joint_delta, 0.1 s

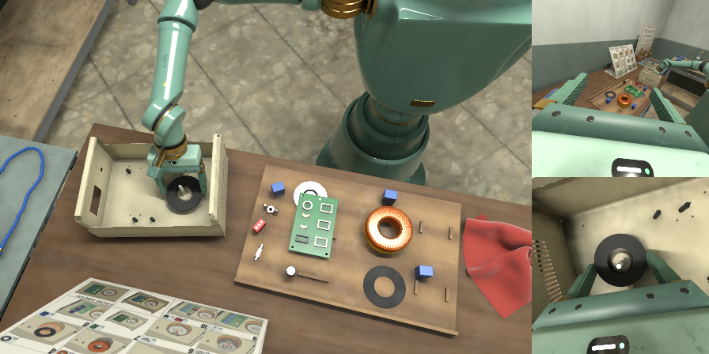R joints 99 94 -107 92 -103 59 -24, 436 -582 35, 38 4 -92, 9 -100 0, 88. L joints 45 41 23 129 -106 101 -38, 403 242 404, 49 -86 -13, -87 -48 -6, 110. Torso joints 301. Camera 755 -316 892, -39 -8 -92, -9 99 -4

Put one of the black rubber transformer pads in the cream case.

R490496491492512478500494
